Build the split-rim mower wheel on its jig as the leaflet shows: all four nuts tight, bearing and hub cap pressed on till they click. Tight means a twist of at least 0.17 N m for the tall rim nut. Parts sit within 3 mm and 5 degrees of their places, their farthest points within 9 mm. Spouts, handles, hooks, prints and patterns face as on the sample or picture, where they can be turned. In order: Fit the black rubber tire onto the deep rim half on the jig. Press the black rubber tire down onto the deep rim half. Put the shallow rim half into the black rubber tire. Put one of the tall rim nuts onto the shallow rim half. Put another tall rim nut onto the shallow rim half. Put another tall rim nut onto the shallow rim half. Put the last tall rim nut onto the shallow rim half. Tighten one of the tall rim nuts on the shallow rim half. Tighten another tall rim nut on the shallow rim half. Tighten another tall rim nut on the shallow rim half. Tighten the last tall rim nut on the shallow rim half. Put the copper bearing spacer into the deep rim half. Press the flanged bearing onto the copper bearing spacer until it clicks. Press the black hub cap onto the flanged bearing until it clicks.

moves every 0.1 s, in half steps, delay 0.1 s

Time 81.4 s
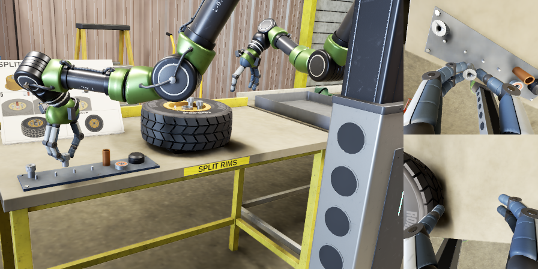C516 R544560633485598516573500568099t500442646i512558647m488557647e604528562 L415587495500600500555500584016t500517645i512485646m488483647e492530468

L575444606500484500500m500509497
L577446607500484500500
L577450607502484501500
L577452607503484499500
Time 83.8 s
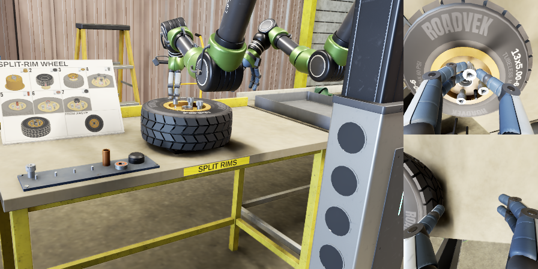C516 R544560633485598516573500568099t500442646i512558647m488557647e604528562 L480564593499600499509501600015t500517645i512485646m488483647e514529499

hold
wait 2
L499498497
L498498496
L498498496500498500500
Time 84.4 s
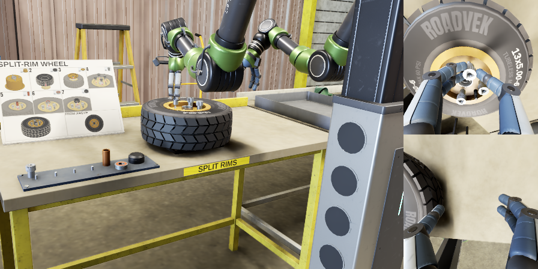C516 R544560633485598516573500568099t500442646i512558647m488557647e604528562 L480564593499600500509500600015t500517645i512485646m488483647e514529499

hold
hold
hold
L500502496
L500504493
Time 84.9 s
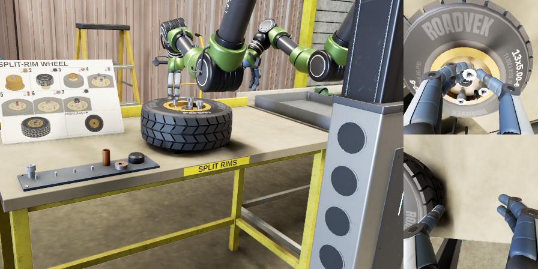C516 R544560633485598516573500568099t500442646i512558647m488557647e604528562 L480564593500600499508501600015t500517645i512485646m488483647e514529499

L500510493
L499512494
L499514497
L499512497500508500500
